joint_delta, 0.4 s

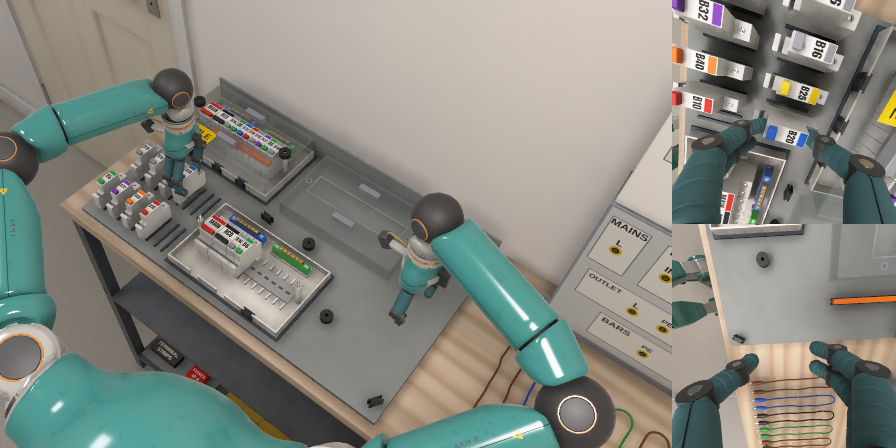R joints 145 89 -89 115 118 -97 73, 431 -253 188, 1 0 -100, 96 -28 1, 55, tips 0 -37 146, 12 36 147, -12 36 147. L joints 130 69 -94 79 -72 88 33, 601 267 92, 0 0 -100, 100 -4 0, 44, tips 0 30 145, 12 -25 147, -12 -39 147. Torso joints 352. Base. Camera -137 -274 1126, 57 17 -80, 35 -93 6

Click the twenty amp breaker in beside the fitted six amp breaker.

R501501500500500500500501t500501500i500500500m500500500 L570486523529531564568485t500487496i500521493m500500500 B500500500
